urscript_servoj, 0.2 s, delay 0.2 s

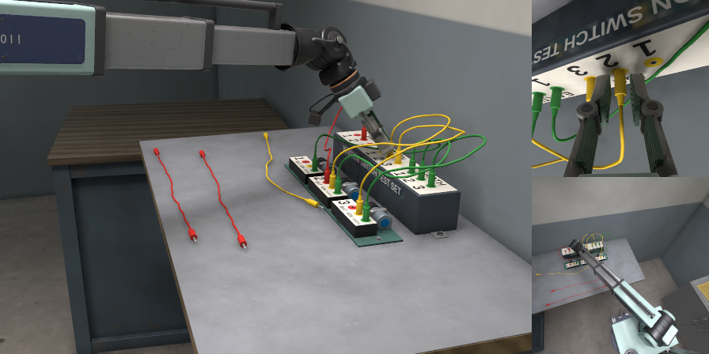R joints -24 83 167 166 -29 -61 59, 889 263 104, 52 -23 -82, 43 90 2, 19. Torso joints 703. Base. Camera 343 -805 478, 25 90 -35, 96 -27 0
servoj([-0.4125, 1.4422, 0.167, 0.166, -0.4981, -1.0620, 1.0232])
rq_move(205)
set_torso([0.703])
set_base([0.000, 0.000, 0.0000])

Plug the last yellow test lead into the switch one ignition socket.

servoj([-0.4129, 1.5015, 0.165, 0.163, -0.4848, -1.1138, 0.9932])
